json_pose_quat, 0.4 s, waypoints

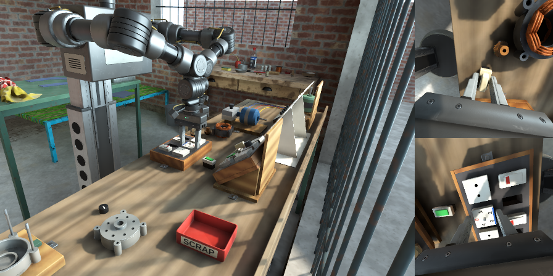R 524 -84 62, 1 0 -100, -100 0 -1, 54. L 437 102 35, 0 0 -100, 98 -19 0, 26. Base. Camera 978 -828 457, -42 82 -39, 88 48 6
{"right": {"position": [0.524, -0.084, 0.062], "rotation": [0.002, -0.708, 0.706, -0.003], "gripper": 0.054}, "left": {"position": [0.437, 0.102, 0.035], "rotation": [0.002, -0.771, -0.637, 0.001], "gripper": 0.026}, "base": [0.000, 0.000, 0.000]}

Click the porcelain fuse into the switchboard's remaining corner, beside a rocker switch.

{"right": {"position": [0.523, -0.141, 0.102], "rotation": [0.001, -0.716, 0.698, 0.000]}, "left": {"rotation": [0.001, -0.771, -0.637, 0.000], "gripper": 0.013}}
